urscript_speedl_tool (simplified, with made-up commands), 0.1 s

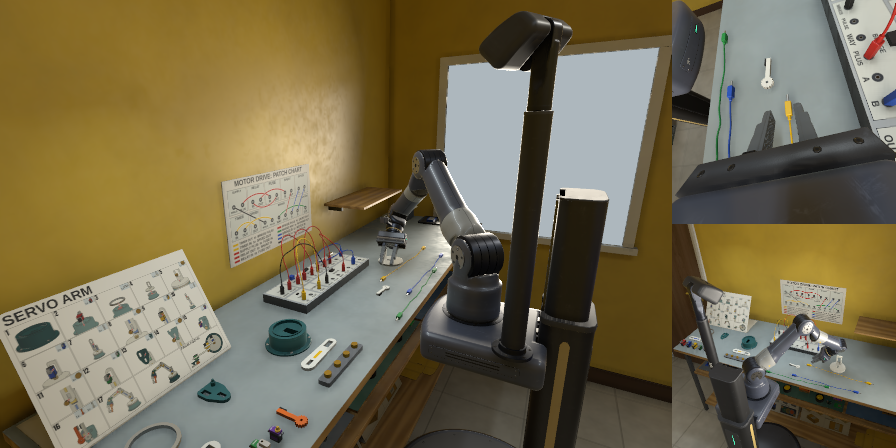R 179 543 1366, -29 69 -66, -91 0 41, 30. Base. Camera 606, -1 27 96, 100 3 0

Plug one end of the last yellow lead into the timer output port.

speedl(in_tool([-0.038, -0.004, 0.043, -0.32, 0.28, 0.24]), a=5)
rq_move(186)
set_base([0.000, 0.000, 0.00])
